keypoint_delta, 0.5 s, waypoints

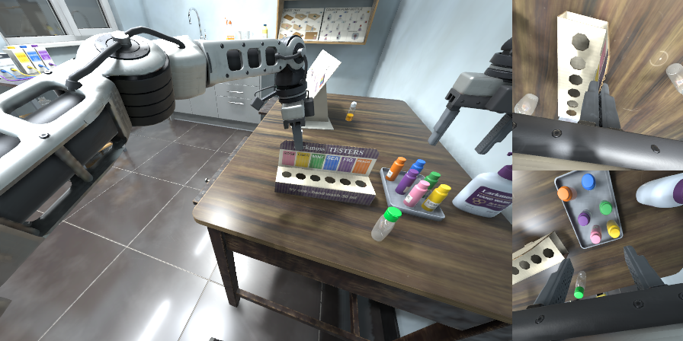R 409 188 324, 0 100 0, 91 0 -42, 68. L 115 253 426, 25 97 -6, 20 2 98, 1. Base. Camera 375, 0 63 78, 100 0 0

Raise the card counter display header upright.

R499500500531500486469500515 L500501501504500518496500482 B500500500
